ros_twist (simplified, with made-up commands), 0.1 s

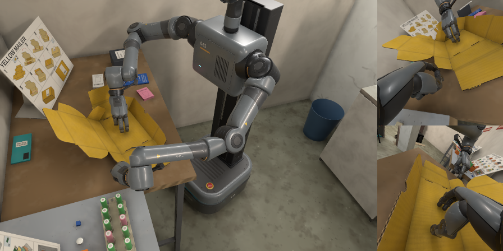R 507 -147 819, 1 2 -100, 51 86 2, 50, tips 17 14 123, 27 81 125, 6 81 125, -13 41 66. L 661 110 823, -3 -14 -99, -11 98 -13, 0, tips 35 -78 94, 30 -110 120, 6 -40 65, -13 -37 59. Base. Camera 909 673 1743, -48 -49 -72, -75 66 5

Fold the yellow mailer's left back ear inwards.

right_twist: {linear: {x: 0.000, y: 0.000, z: 0.000}, angular: {x: 0.00, y: 0.00, z: 0.00}}
right_gripper: {position: 0.052}
right_thumb: {thumb_x: 0.000, thumb_y: 0.000, thumb_z: 0.000}
right_index: {index_x: 0.000, index_y: 0.000, index_z: 0.000}
right_middle: {middle_x: 0.000, middle_y: 0.000, middle_z: 0.000}
right_ring: {ring_x: 0.000, ring_y: 0.000, ring_z: 0.000}
left_twist: {linear: {x: -0.073, y: -0.031, z: 0.032}, angular: {x: -0.22, y: 0.01, z: -0.01}}
left_gripper: {position: 0.000}
left_thumb: {thumb_x: 0.000, thumb_y: 0.000, thumb_z: 0.000}
left_index: {index_x: 0.000, index_y: 0.000, index_z: 0.000}
left_middle: {middle_x: 0.000, middle_y: 0.000, middle_z: 0.000}
left_ring: {ring_x: 0.000, ring_y: 0.000, ring_z: 0.000}
cmd_vel: {linear: {x: 0.000, y: 0.000}, angular: {z: 0.00}}
